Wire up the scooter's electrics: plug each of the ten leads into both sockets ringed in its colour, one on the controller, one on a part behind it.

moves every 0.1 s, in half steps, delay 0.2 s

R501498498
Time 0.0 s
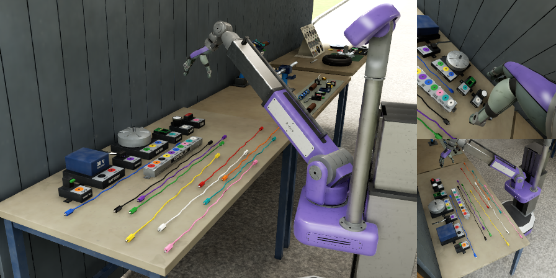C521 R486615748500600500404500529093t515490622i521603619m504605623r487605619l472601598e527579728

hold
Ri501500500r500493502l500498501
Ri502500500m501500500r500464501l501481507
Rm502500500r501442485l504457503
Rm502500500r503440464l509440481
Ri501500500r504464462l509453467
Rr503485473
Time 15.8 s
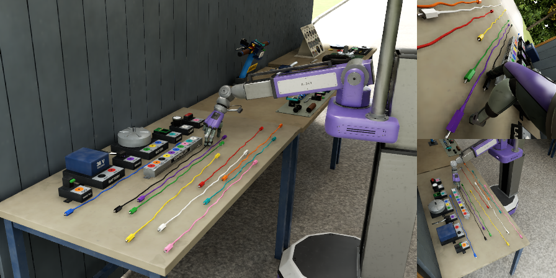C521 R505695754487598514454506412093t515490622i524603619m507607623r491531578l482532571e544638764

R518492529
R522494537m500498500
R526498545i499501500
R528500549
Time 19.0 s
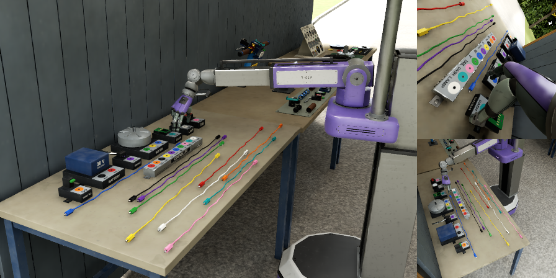C521 R468676746489598516454509412093t515490622i524604619m506605623r491531578l482532571e508620759

hold
hold
hold
hold
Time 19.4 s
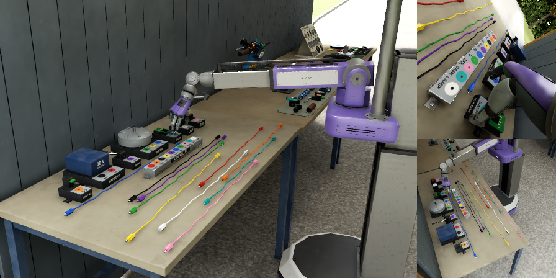C521 R467678745488598515454508412093t515490622i524604619m506605623r491531578l482532571e506623758

hold
R503496502
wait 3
R506520499500502500500
R510544497
R510550497
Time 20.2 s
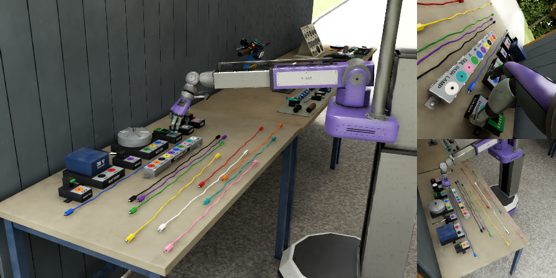C521 R467678746488598515454508412093t515490622i524604619m506605623r491531578l482532571e507623758

R507544498
R504538501
R503534502
R505526504
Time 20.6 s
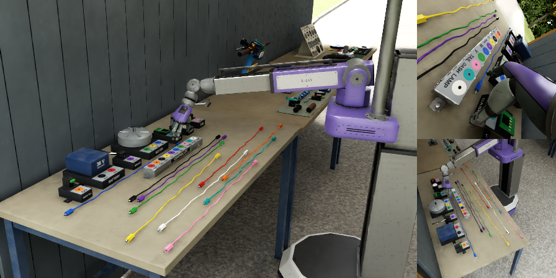C521 R468687745489598515453508412093t515490622i524604619m506605623r491531578l482532571e508631758

R507520508
R512512517
R518502526
R522498534
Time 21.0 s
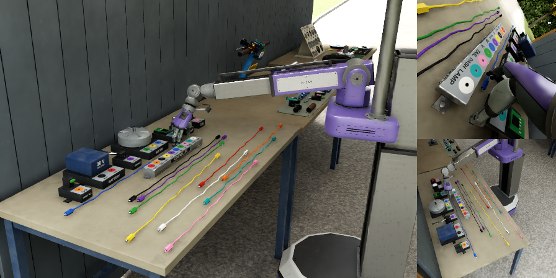C521 R468694746489598515453508412093t515490622i524604619m506605623r491531578l482532571e508636758

R524496538m501500500
R527496544
R531498549
R531498552
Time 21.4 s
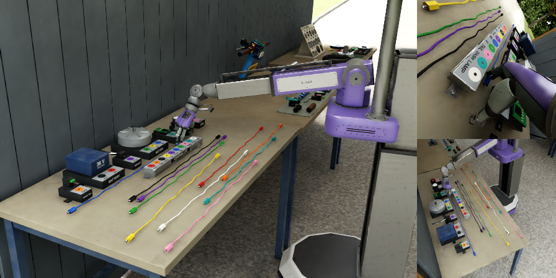C521 R472694752488598515453508412093t515490622i524604619m506605623r491531578l482532571e511637764

R530498553
R531498552i499499500
R532498550
R536498548
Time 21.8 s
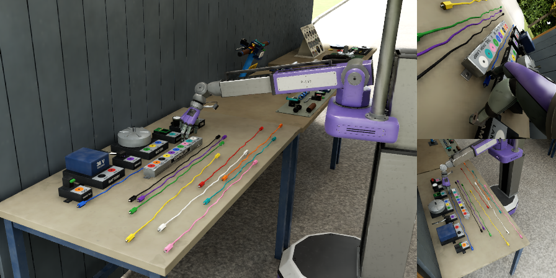C521 R478694763488598515453508412093t515490622i524604619m506605623r491531578l482532571e517637773

R539498545
R544498541
R546498538
R549498538
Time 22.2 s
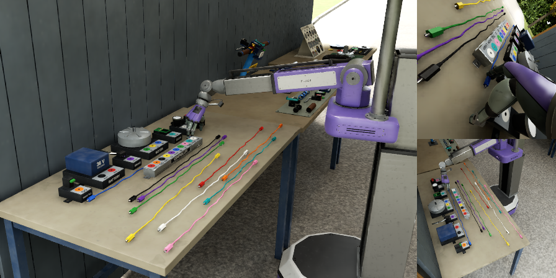C521 R484694773488598515453508412093t515490622i524603619m506605623r491531578l482532571e523637781

R548498537
R548498537
R548498537
R549498538m500501499
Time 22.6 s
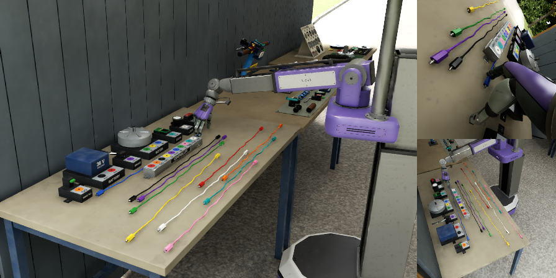C521 R494694781488598515453508412093t515490622i524603619m506605623r491531578l482532571e531637788

R546498535i500498500
R538494529i500497501
R527484521i500500501m500500501
R512466507
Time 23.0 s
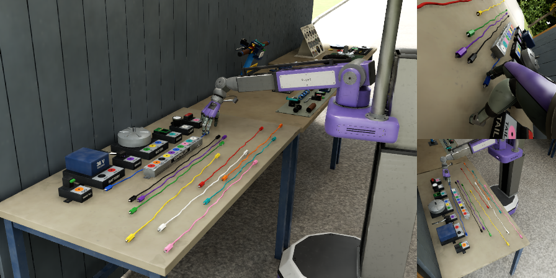C521 R503694789488598515453508412093t515490622i524603619m506605622r491531578l482532571e540637794

R501450498i500502500
R498436496
R498436499
R500454500
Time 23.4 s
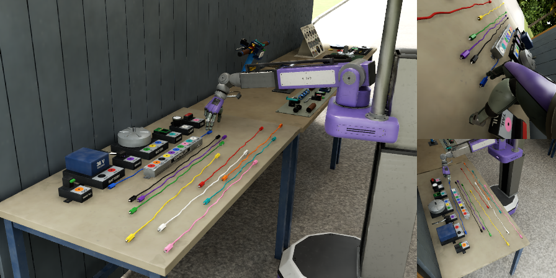C521 R506688791488598515453508412093t515490622i524603619m506606623r491531578l482532571e543631796

hold
hold
hold
hold
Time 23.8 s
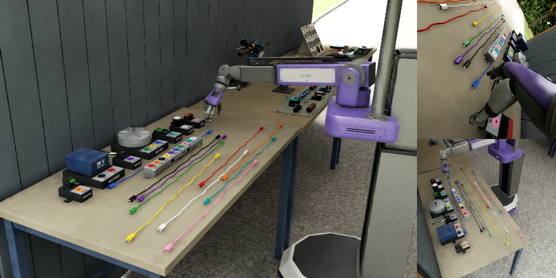C521 R506679791489598515453508412093t515490622i524603619m506606623r491531578l482532571e542624796

hold
R501500498
hold
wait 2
R503492500
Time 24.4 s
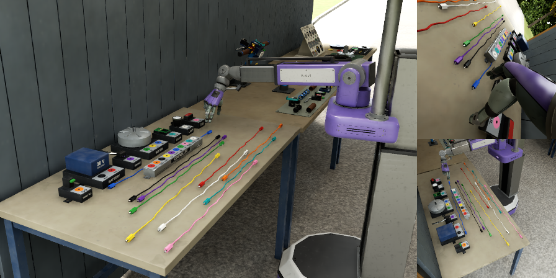C521 R506680791489598515453508412093t515490622i524603619m506606623r491531578l482532571e542624796

R503484500
R502472501
R500460500
R500450500
R501446498
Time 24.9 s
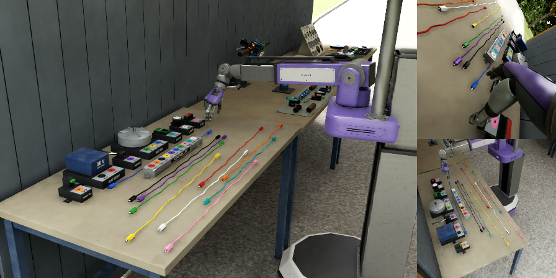C521 R506677791489598515453508412093t515490622i524603619m506606623r491531578l482532571e542622796

R503450500
R503456500
R502466501
R502476501
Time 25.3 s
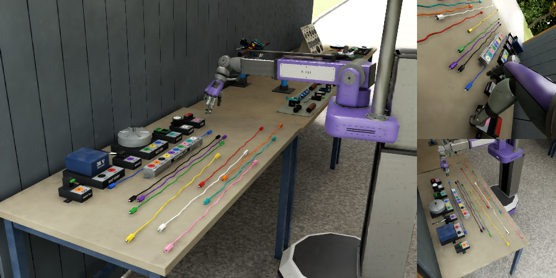C521 R506666791489598515453508412093t515490622i524603619m506606623r491531578l482532571e543613795

R502488501
hold
hold
R501498498
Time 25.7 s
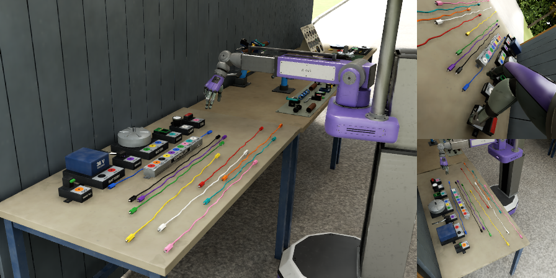C521 R506661791489598515453508412093t515490622i524603619m506606623r491531578l482532571e543609796

hold
hold
B500502500
B501510500
B503520500
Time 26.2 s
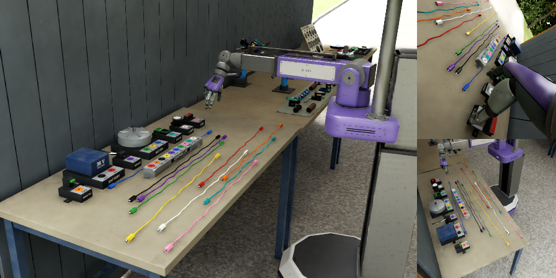C521 R506661791489598515453508412093t515490622i524603619m506606623r491531578l482532571e542609795

B505531500
B507540501
B508548501
B509555500
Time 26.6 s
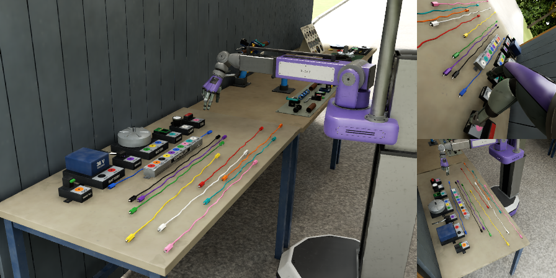C521 R503661784489598515453508412093t515490622i524603619m506606623r491531578l482532571e539609788

B510561500
B510566501
B511568501
B511568500
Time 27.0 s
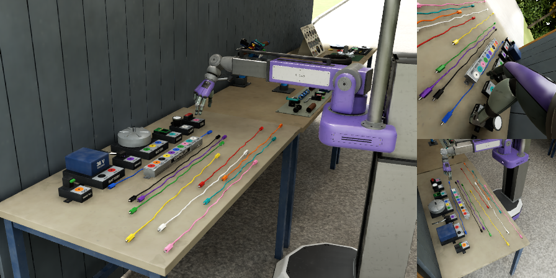C521 R492661763489598515453508412093t515490622i524603619m506606623r491531578l482532571e529609768

B510565500
B509562501
B509557501
R503498502 B509551501
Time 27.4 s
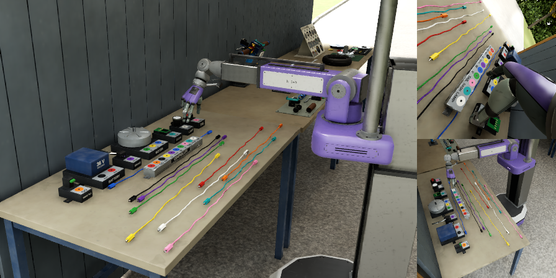C521 R479661736489598515453508412093t515490622i524603619m506606623r491531578l482532571e516609741

B507543500
B505534500
R505498504500500500500 B504525500
B502514500
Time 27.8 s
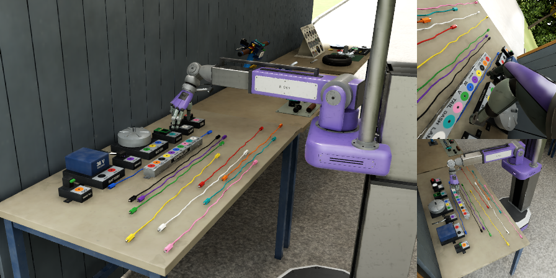C521 R469661715489598516453509412093t515490622i524603619m506606623r491531578l482532571e506608721

hold
hold
hold
hold
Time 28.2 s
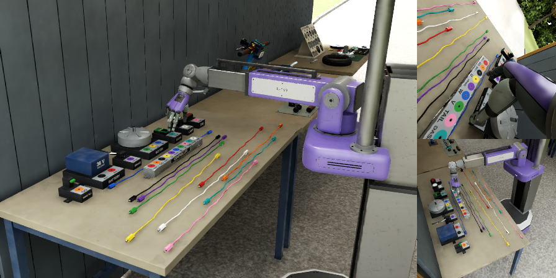C521 R467661709489598516453509412093t515490622i524603619m506606623r491531578l482532571e503608714

R496500492500504500500
R489500481500510500500
R480504464501520498500
R467506447502532497500
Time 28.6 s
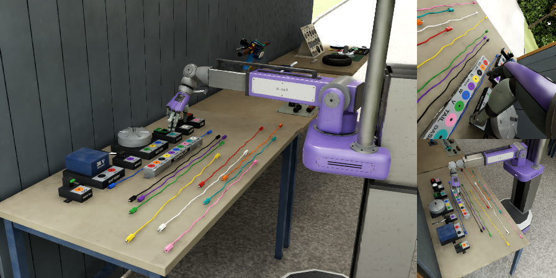C521 R466661709489598516452509412093t515490622i524603619m506606623r491531578l482532571e503609714

R453508426504542495500
R444510409504552495500
R437514398505558496500
R433514393505562496500
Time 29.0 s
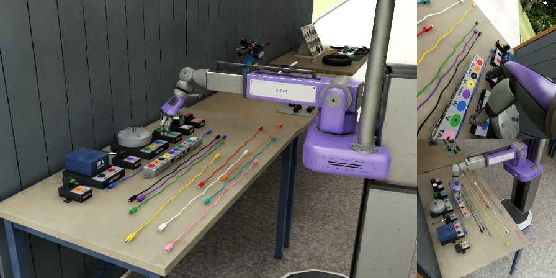C521 R460663698496598519435512425093t515490622i524603619m506605623r491531578l482532571e500609701

R431514389505562496500
R431514389505562496500
R432514392504562495500
R432514392502562497500
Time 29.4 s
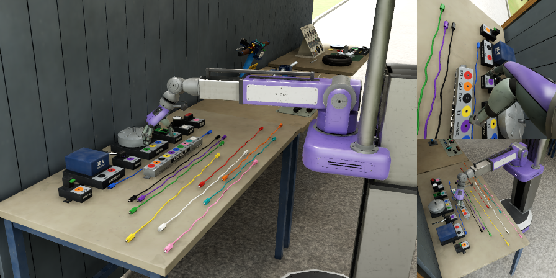C521 R447666676509597522410517459093t515490622i524603619m506605623r491531578l482532571e490611674

R431514389504562498500
R434512392505562496500
R437512398504560495500
R442512408502554497500
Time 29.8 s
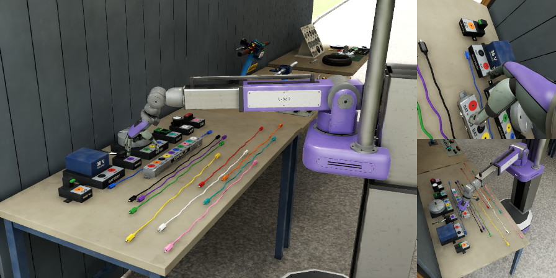C521 R433670653521596518402521503093t515490622i524603619m506605623r491531578l482532571e475613646

R455510427502542497500
R467510444501532498500
R478514466501522498500
R489518481500512500500
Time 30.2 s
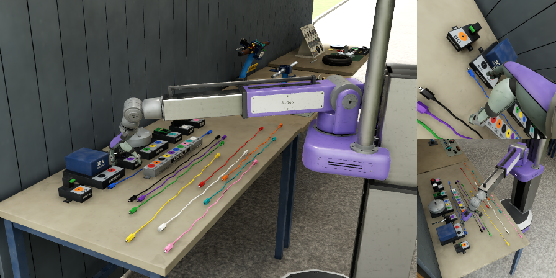C521 R422672633530595511411523540093t515490622i524603619m506605623r491531578l482532571e458616623

R498514493
R503508500
hold
hold
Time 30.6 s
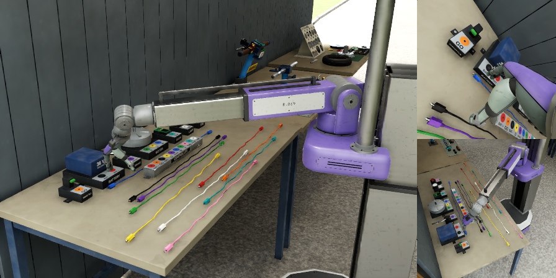C521 R418676628532594508416524549093t515490622i524603619m506605623r491531578l482532571e453619617

hold
hold
hold
R503496502
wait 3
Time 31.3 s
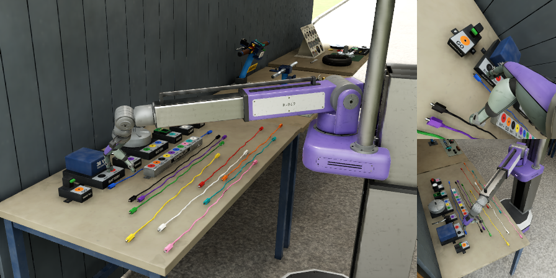C521 R419677628531595508416524549093t515490622i524603619m506605623r491531578l482532571e453619617

R502520501
R500544503
R500550503
R503542502
R504534501500500500500
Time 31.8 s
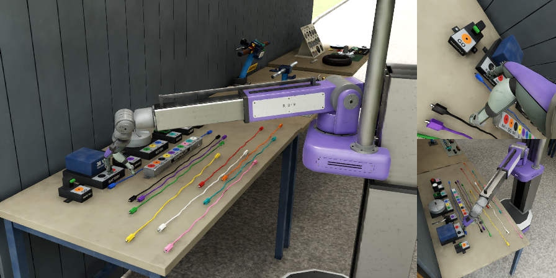C521 R418681628531595508416524549093t515490622i524603619m506605623r491531578l482532571e453623617

R504532501
R507526498
R515520494
R527516488m500499500
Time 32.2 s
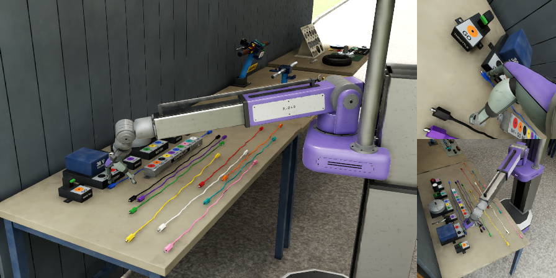C521 R419690628532594508416524549093t515490622i524603619m506605623r491531578l482532571e453631617

R536514482
R543512480m501493501
R543510480i502496502m502492502
R537506485i502495502m502491502
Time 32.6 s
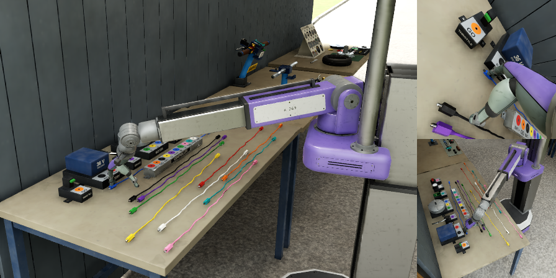C521 R422691626529595510415521549093t515490622i523607618m505611621r491531578l482532571e457632615

R526496490i502494502m502491502
R512478497m502491502
R502456501i501496501
R498436503i499500500m500500501
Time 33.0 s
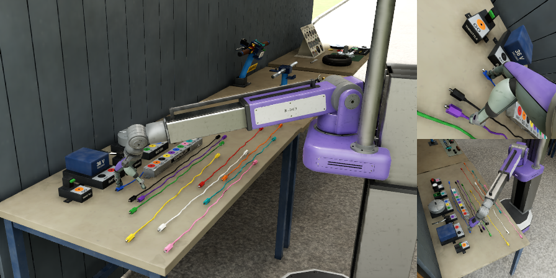C521 R429691623529595510416521549093t515490622i524604619m506606622r491531578l482532571e463632612

R500430503i499502500m499504500
R502452501i499503499m499504499
Rm499503499
hold
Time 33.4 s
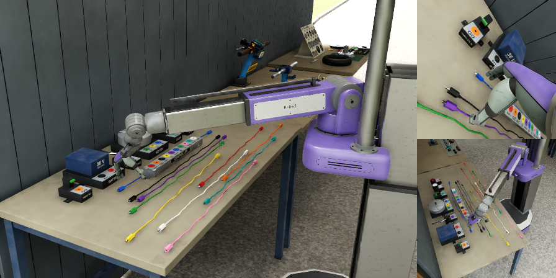C521 R428680623531595509416523549093t515490622i524602620m507602624r491531578l482532571e463622613

hold
hold
Ri499500500m500495501
Ri496500500m499474499
Ri494500500m499447484
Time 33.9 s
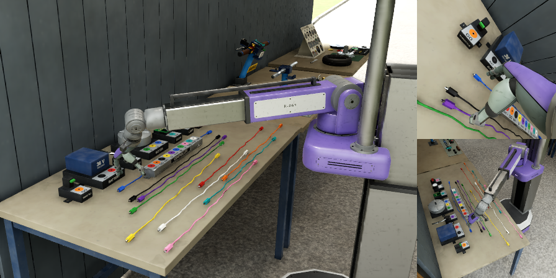C521 R428678623532594508416524549093t515490622i524604619m506605623r491531578l482532571e462620613

Ri494500500m500443468
Ri496500500m501461467
Rm501486484
Rm501495492
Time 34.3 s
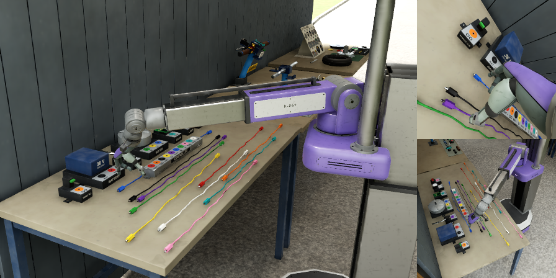C521 R428678623532594508416524549070t515490622i517604619m505546602r491531578l482532571e462620613

Rm500498495
R503496502
R503492502
R502484501
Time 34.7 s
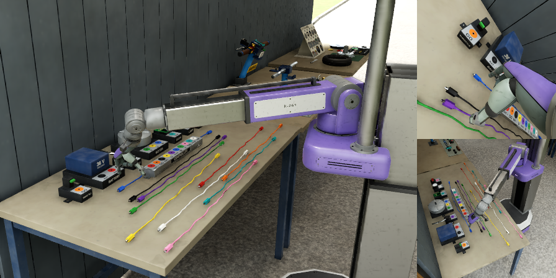C521 R428678623532594508416524549065t515490622i516604619m506537588r491531578l482532571e462620613

R502472501
R503460500
R503452500
R502450501
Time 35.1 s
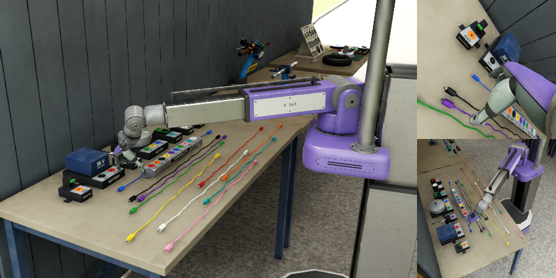C521 R428674623532594508416524549065t515490622i516604619m506536587r491531578l482532571e462618613

R503454502
R503460502
R502470501
R502478501
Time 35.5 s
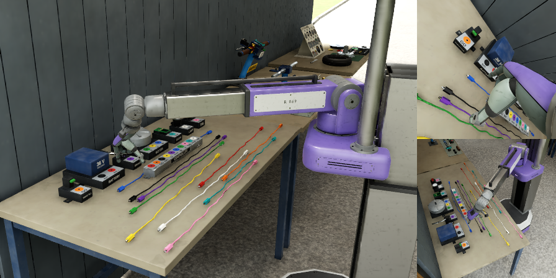C521 R428665623532594508416524549065t515490622i516604619m506536587r491531578l482532571e463610613

hold
hold
hold
hold
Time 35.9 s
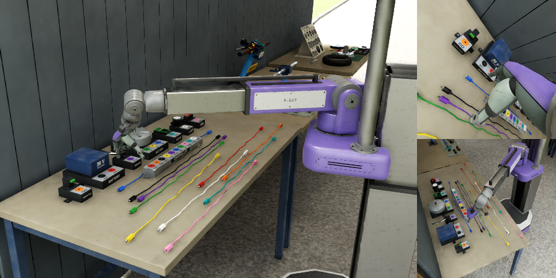C521 R428661623532594508416524549065t515490622i516604619m506536587r491531578l482532571e462606613

B500501500
B502509500
B505524500
B508539500
R499500494 B510549499
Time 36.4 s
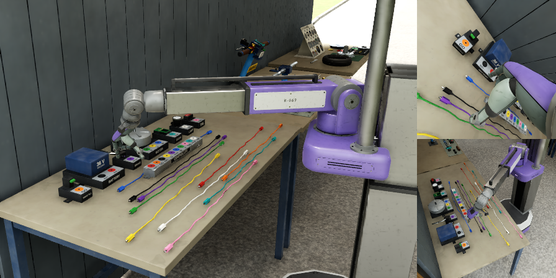C521 R428661621532595508416524549065t515490622i516604619m506536587r491531578l482532571e462606612

B511550499
B509543500
B506530500
B503514500
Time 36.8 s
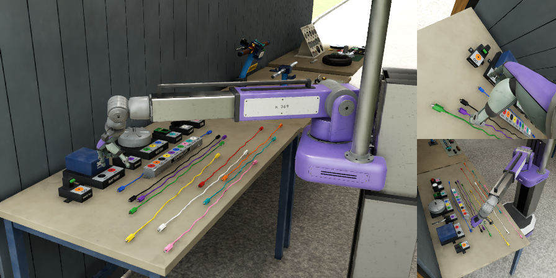C521 R417661603532594509416524549065t515490622i516604619m506536587r491531578l482532571e453606595

hold
hold
hold
hold
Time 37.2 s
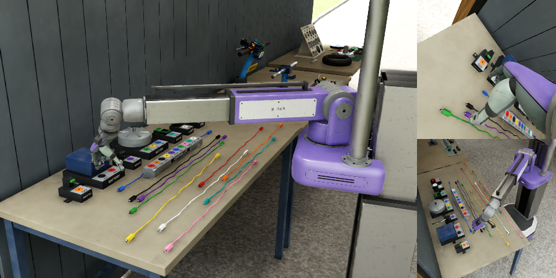C521 R415661598532594508416524549065t515490622i516604619m506536587r491531578l482532571e449606588

hold
hold
hold
R503498502502496504500t500503500i500497501
R504500505504492508500t500507500i499494502
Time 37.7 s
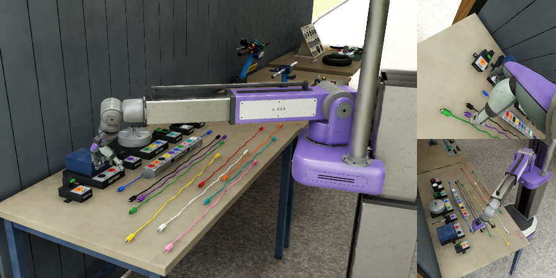C521 R415661598532594508416524549065t515490622i516604619m506536587r491531578l482532571e449606588

R504502508508486516500t500510500i499492502
R504504511515480524500t500510500i499491502
R506506515518472532500t500509497i500491499
R507508520523464535500t500511490i500491494
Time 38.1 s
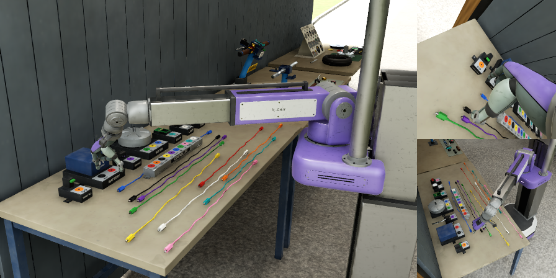C521 R414662599523596514411515543053t515499622i515596621m506536587r491531578l482532571e453607588

R508510526530456540500t500510487i500491489
R508512529533448543500t501509489i501491486
R508516532537442541500t501508492i502490490
R508516532538440539500t501509495i502490495
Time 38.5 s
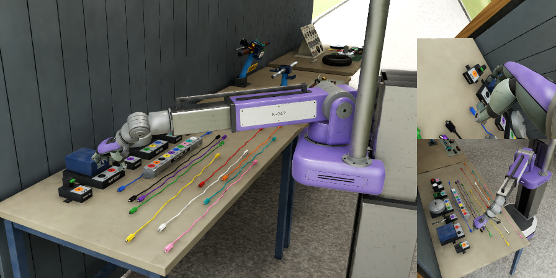C521 R414664604491594534403484517033t515512611i515584613m506536587r491531578l482532571e469616590

R508518532539438535500t501510496i501490498
R510518533538434532500t500505498i500497498r500500499
R509518535536434528500t501514495i502487494m500499497r500499497l501500497
R507518533533434523500t500501500i500498500m500500501r500500499l501500500
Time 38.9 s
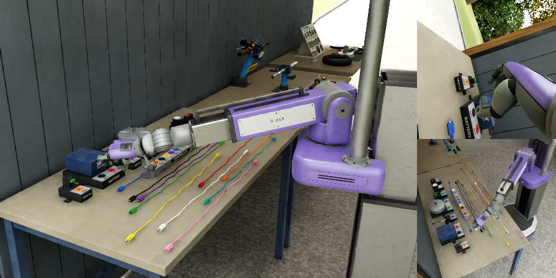C521 R414667611450575544414461468015t517523604i517571605m506536586r491531578l482532571e485631601

R506518535533432520500t501500500i500499501m500500501l500500501
R506518535532430517500t500496502i499504503r500501501
R508518536530428513500
R508518536528428509500
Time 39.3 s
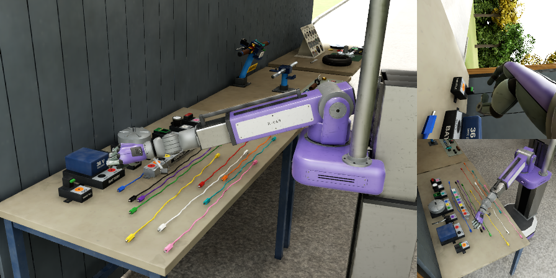C521 R414670616421555528447463424009t518527603i518568604m506536586r492531578l482532570e491641621

R505518536526426505500
R505518536524424501500
R503516535522424497500
R503514532519428495500
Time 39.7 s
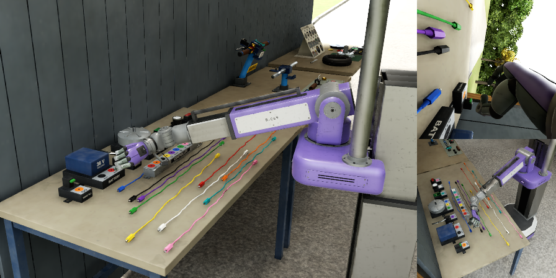C521 R415673621412547494496479402011t517526604i517569605m506536587r492532578l482532571e483645644

R501512528516436492500
R502510524515442491500
R503508520510454490500
R501508516507464490500
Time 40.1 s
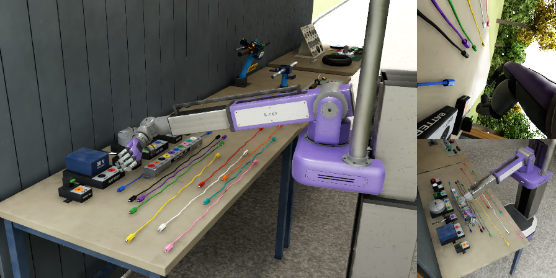C521 R416677626425552460543491410011t517526604i517569605m506536587r492532578l482532571e465644661

R500512510505476494500
R499516504502486497500
R500514503
R500508503
